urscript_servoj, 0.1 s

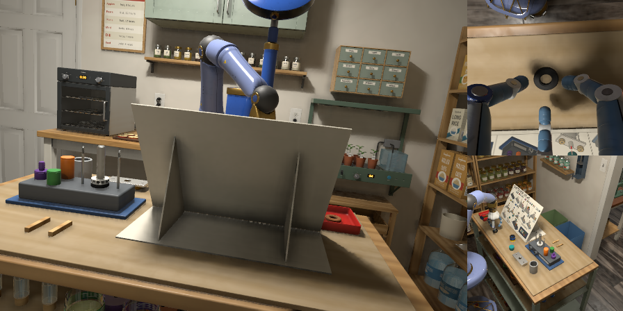R joints -10 20 48 109 -17 58 -12, 324 312 56, 0 0 -100, 22 98 0, 50, tips 0 -33 146, 28 17 146, -29 16 146. Torso joints 499. Base. Camera 1144 658 313, -87 -45 -18, -47 88 11
servoj([-0.1669, 0.3473, 0.8409, 1.9056, -0.3052, 1.0209, -0.2069])
rq_move(166)
set_thumb([0.000, -0.033, 0.146])
set_index([0.028, 0.017, 0.146])
set_middle([-0.029, 0.016, 0.146])
set_torso([0.499])
set_base([0.000, 0.000, 0.0000])

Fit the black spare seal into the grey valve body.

servoj([-0.1818, 0.3633, 0.8298, 1.9279, -0.3231, 0.9876, -0.1865])
set_index([0.028, 0.016, 0.146])
set_middle([-0.028, 0.016, 0.146])
set_base([0.000, 0.000, 0.0003])
